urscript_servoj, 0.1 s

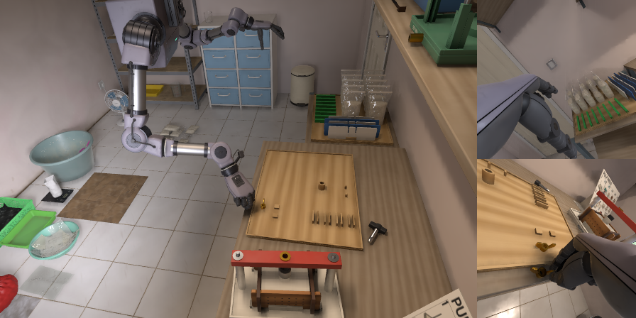R joints -17 22 98 -12 -60 63, 363 -466 25, 0 0 -100, 66 -75 0, 0, tips 15 40 124, 21 54 125, 5 52 124, -11 40 66, -27 38 59. L joints -8 51 132 19 -57 39, 499 380 347, 43 0 -90, -90 0 -43, 96, tips 15 12 123, 26 -105 124, 5 -106 125, -16 -106 122, -40 -102 103. Torso joints 558. Base. Camera 442 -1296 872, -9 79 -61, 100 4 -8
servoj([-0.3002, 0.3805, 1.7129, -0.2096, -1.0442, 1.1059]) # right
rq_move(255) # right
set_thumb([0.015, 0.040, 0.124]) # right
set_index([0.021, 0.054, 0.125]) # right
set_middle([0.005, 0.052, 0.124]) # right
set_ring([-0.011, 0.040, 0.066]) # right
set_little([-0.027, 0.038, 0.059]) # right
servoj([-0.1331, 0.8922, 2.3102, 0.3271, -0.9912, 0.6742]) # left
rq_move(0) # left
set_thumb([0.015, 0.012, 0.123]) # left
set_index([0.026, -0.105, 0.124]) # left
set_middle([0.005, -0.106, 0.125]) # left
set_ring([-0.016, -0.106, 0.122]) # left
set_little([-0.040, -0.102, 0.103]) # left
set_torso([0.558])
set_base([0.000, 0.000, 0.0000])

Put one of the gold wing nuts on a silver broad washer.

set_thumb([0.018, 0.061, 0.115]) # right
set_index([0.020, 0.041, 0.120]) # right
set_middle([0.005, 0.045, 0.120]) # right
set_ring([-0.011, 0.040, 0.063]) # right
set_little([-0.027, 0.038, 0.056]) # right
